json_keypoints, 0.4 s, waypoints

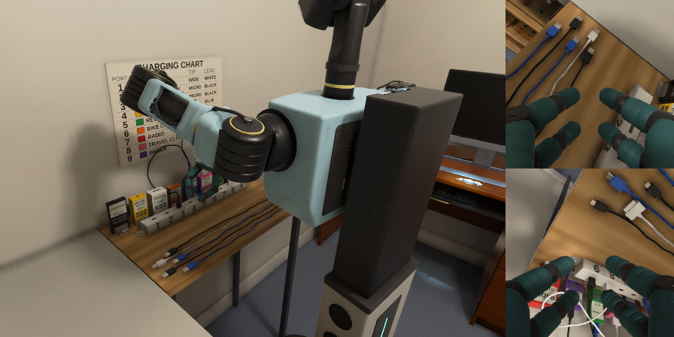R 411 -212 135, 30 28 -91, -69 73 0, 27, tips 19 -22 131, 19 22 131, -19 18 131, -19 -18 131. L 370 155 121, -16 60 -79, 73 61 31, 17, tips 18 16 131, 19 -17 131, -19 -16 131, -19 16 131. Base. Camera -322 557 579, 68 -60 -42, -65 -76 5
{"right": {"points": [374.5, -246.3, 244.2, 427.0, -229.4, 135.0, 394.4, -195.1, 134.9], "thumb": [18.6, -21.7, 130.8], "index": [18.6, 21.8, 131.1], "middle": [-18.6, 18.3, 131.2], "ring": [-18.6, -18.3, 131.4]}, "left": {"points": [389.5, 82.8, 215.3, 383.4, 165.6, 126.6, 356.6, 143.4, 115.4], "thumb": [18.5, 16.2, 131.1], "index": [18.6, -16.5, 131.0], "middle": [-18.6, -16.3, 130.9], "ring": [-18.6, 16.3, 130.6]}, "base": [0.0, 0.0, 0.000]}

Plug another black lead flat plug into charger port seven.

{"right": {"points": [372.7, -230.5, 244.5, 425.3, -213.5, 135.4, 392.6, -179.1, 135.3], "index": [18.6, 21.7, 131.2], "middle": [-18.6, 18.1, 131.1], "ring": [-18.6, -18.2, 131.5]}, "left": {"points": [369.5, 126.9, 174.4, 363.7, 225.5, 103.7, 330.7, 211.2, 96.2], "thumb": [18.5, 16.2, 131.2], "index": [18.6, -16.3, 131.1], "middle": [-18.6, -17.0, 130.9], "ring": [-18.6, 16.6, 130.7]}, "base": [0.0, -0.1, 0.000]}
